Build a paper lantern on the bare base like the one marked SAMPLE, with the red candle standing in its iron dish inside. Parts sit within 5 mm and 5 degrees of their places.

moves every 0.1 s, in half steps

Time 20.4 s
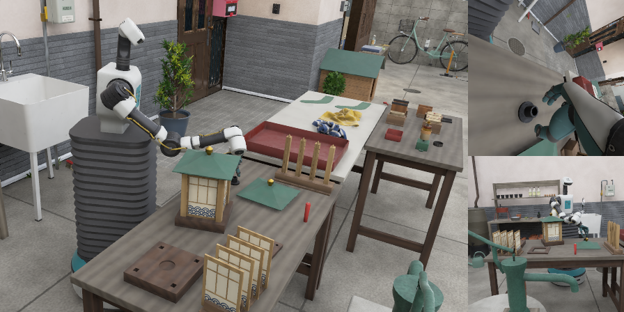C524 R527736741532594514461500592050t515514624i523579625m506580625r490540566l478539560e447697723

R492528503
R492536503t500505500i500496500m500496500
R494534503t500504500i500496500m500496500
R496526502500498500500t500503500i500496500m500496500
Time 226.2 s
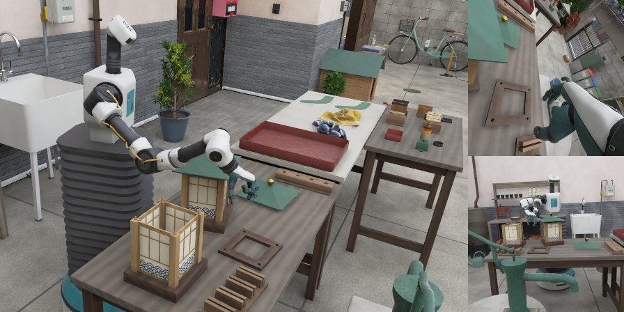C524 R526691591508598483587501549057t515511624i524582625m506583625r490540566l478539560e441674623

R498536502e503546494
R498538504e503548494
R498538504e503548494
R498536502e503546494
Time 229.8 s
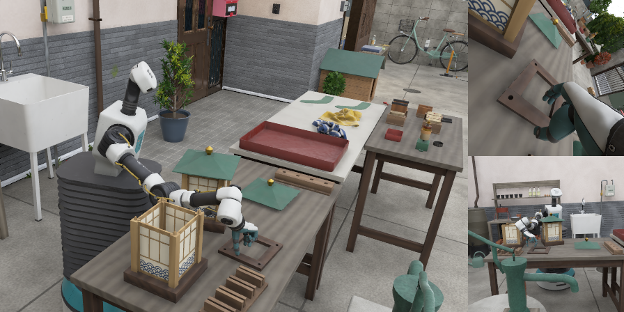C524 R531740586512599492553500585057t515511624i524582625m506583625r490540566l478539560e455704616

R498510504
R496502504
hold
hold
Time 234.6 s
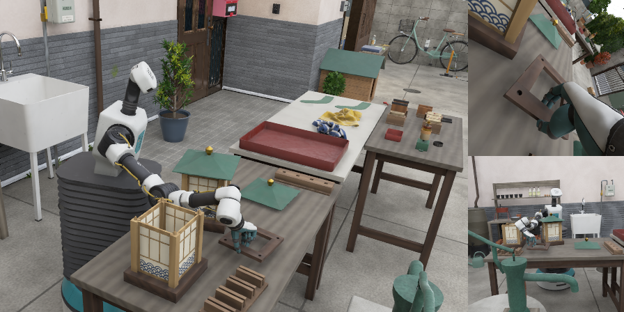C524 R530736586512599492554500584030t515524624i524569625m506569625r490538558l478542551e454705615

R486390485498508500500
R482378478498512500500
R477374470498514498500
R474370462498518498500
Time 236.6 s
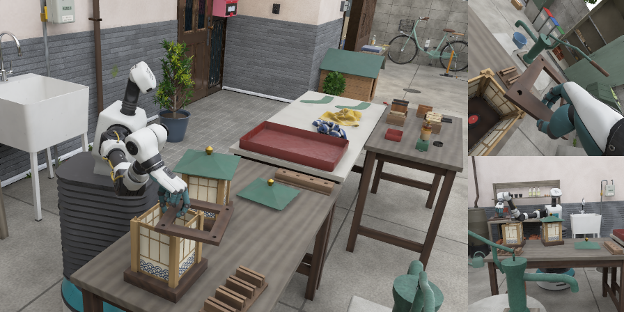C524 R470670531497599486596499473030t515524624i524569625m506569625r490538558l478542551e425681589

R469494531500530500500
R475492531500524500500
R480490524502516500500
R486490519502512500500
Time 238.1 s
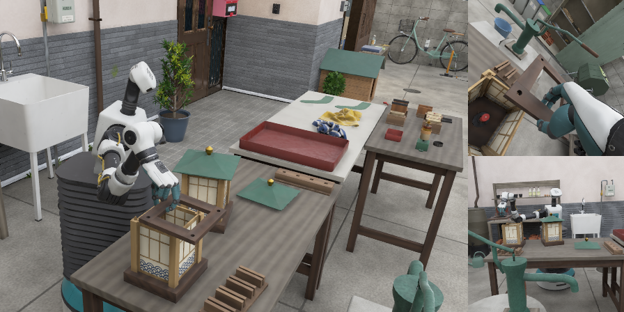C524 R463669537493599488589501455030t514524624i524569625m506570625r490538558l478542551e414686586

hold
B498503500
B494511500
R499492506498500498500 B488523501
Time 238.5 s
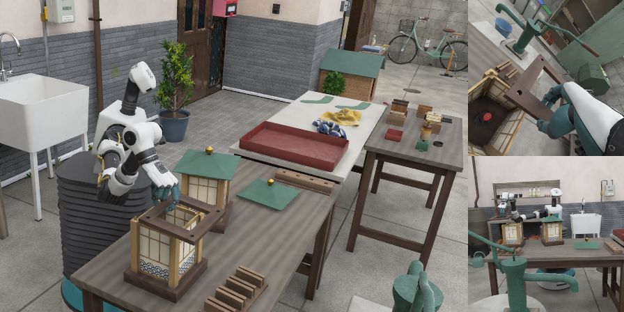C524 R463670539493599489589501455030t515524624i524569625m506570625r490538558l478542551e413686588

B481534501
B476543501
B472549501
B471552501
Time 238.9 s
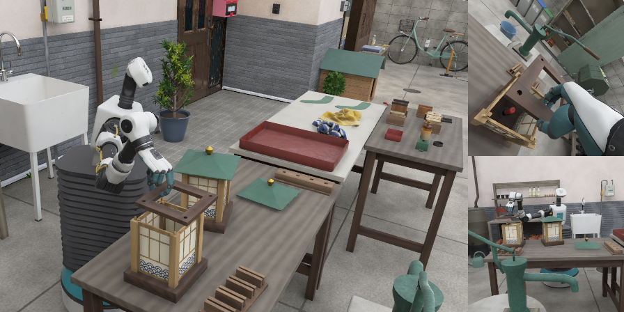C524 R455669562493599487589500455030t514524624i524569625m506570625r490538558l478542551e406686607

B472550501
B474547501
B478540501
B482532500
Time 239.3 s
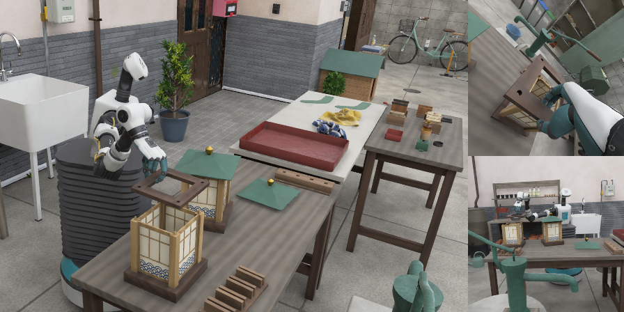C524 R448669583493599487589500455030t514524624i524569625m506570625r490538558l478542551e399686629

B488521500
hold
hold
hold
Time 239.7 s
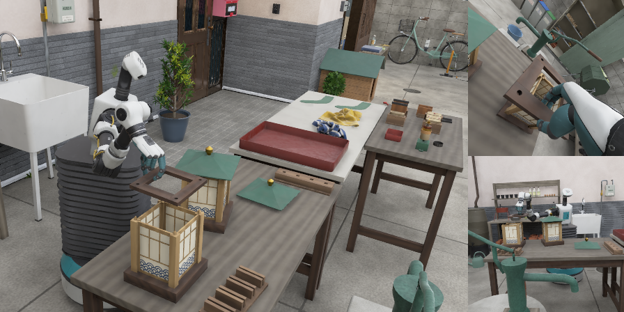C524 R447670586493599488589500455030t514524624i524569625m506570625r490538558l478542551e396686635

hold
hold
hold
hold
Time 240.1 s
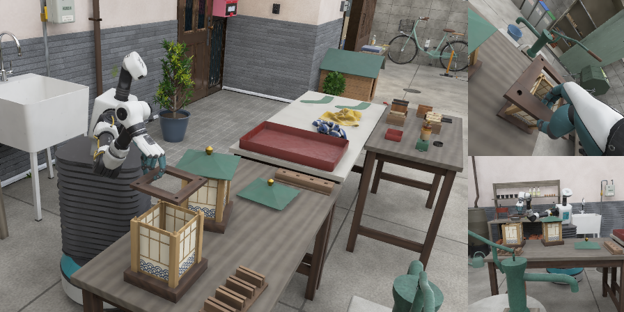C524 R447669587494599487589500455030t514524624i524569625m506570625r490538558l478542551e396686634

R498496500
hold
hold
hold
R499500494
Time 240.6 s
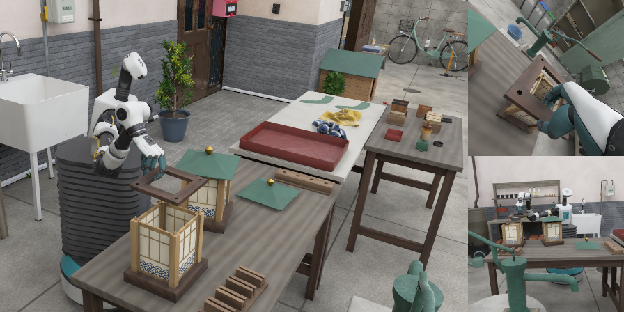C524 R447669586493599487589500455030t514524624i524569625m506570625r490538558l478542551e396686634

R500508480
R500514464500500498500
R497516454500502498500
R497520446
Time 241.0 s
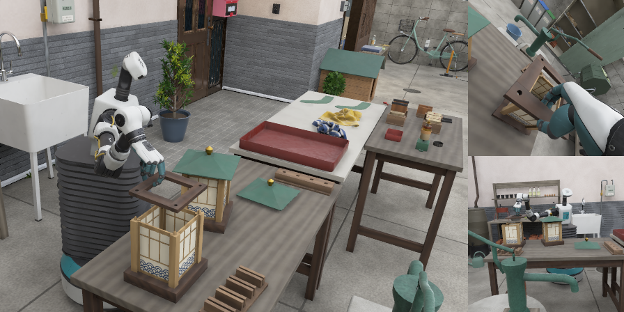C524 R447672581494599488589500455030t514524624i524569625m506570625r490538558l478542551e398685635

R496522444498500500500
R501526452
R505528465498498498500
R504526481498498498500
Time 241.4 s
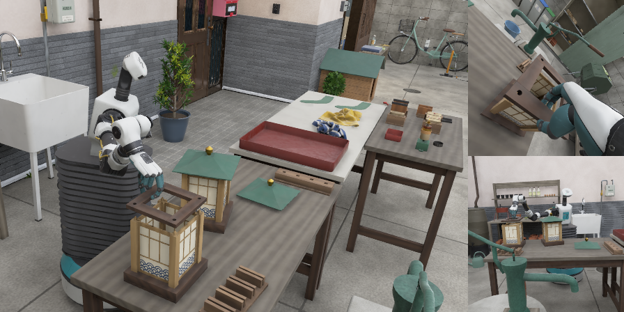C524 R448679569494599488589500455030t514524624i524569625m506570625r490538558l478542551e402684636

R499518494
R498508502
hold
hold
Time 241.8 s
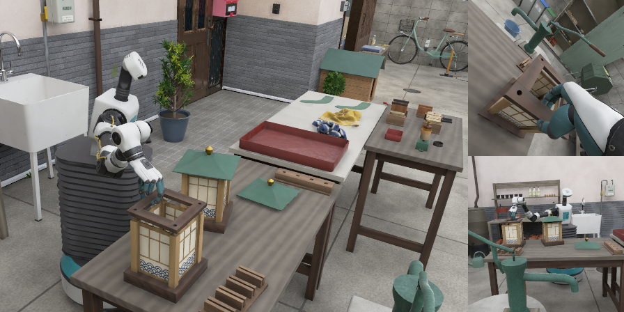C524 R448682568494599488590500455030t514524624i524569625m506570625r490538558l478542551e400685635

hold
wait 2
R496496504
hold
hold
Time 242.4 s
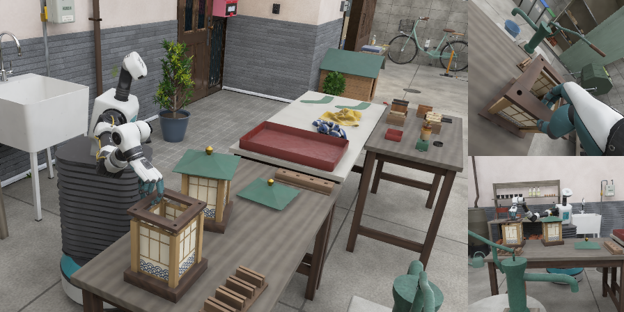C524 R448682568494599488590500456030t514524624i524569625m506570625r490538558l478542551e399686635

hold
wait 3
R496498502498500498500
R496504500494502497500
R496506502491500495500
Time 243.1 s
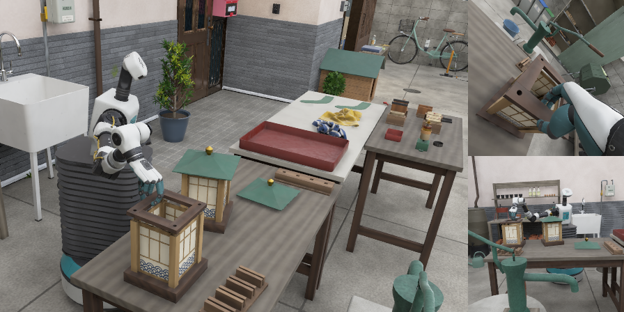C524 R448684567495599485589498455030t514524624i524569625m506570625r490538558l478542551e396687634

R499506508493498495500
R501504510
R501506506
R498508502
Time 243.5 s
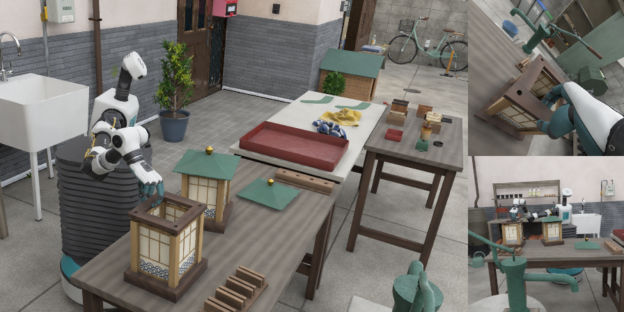C524 R448686568496599483590496456030t514525624i524569625m506570625r490538558l478542551e386687633

R496508502
R496506502
R496506504
R498506504
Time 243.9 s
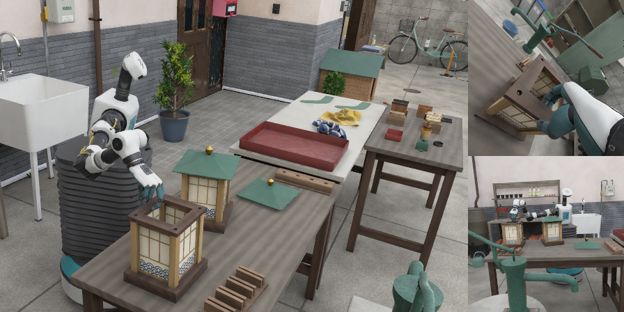C524 R448689568496599484590496456030t514525624i524569625m506570625r490538558l478542551e380686632

R498504504
hold
hold
hold
R496498502t502519495i499491498m500491497
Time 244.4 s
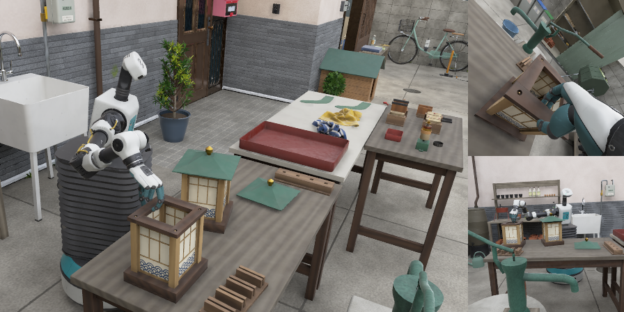C524 R448689568496599483590496456030t514525624i524569625m506570625r490538558l478542551e377684632

Rt500503500i500499500m500498500
Rt500498500i500502500m500502500
Rt500496500i500503500m500503500
Rt500492500i500508500m500507500r500500501l500499501
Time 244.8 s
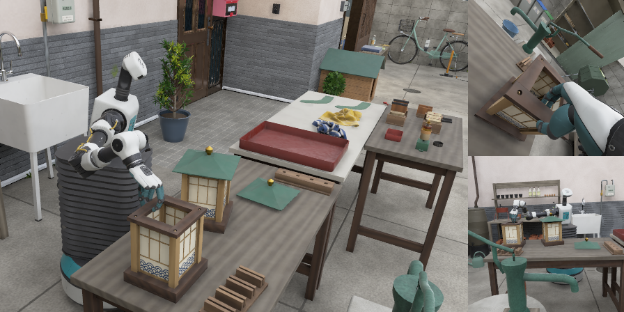C524 R448689568497599483590496456035t514522624i524572625m507572626r490538558l478542551e376683631

Rt500491500i500509500m500508500r500500502
Rt501494500i500505500m500505500r500501505l500498505
Rt501498500i500501500r500501504l500499504
Rt501501500l501498504
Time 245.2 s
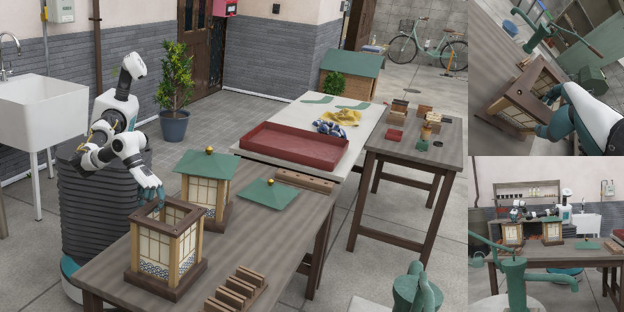C524 R448689568497599483590496456050t515514624i524579625m507579626r490538563l478540555e376683631

Rt500501500r500502503l501499503
hold
Rl500500502
hold
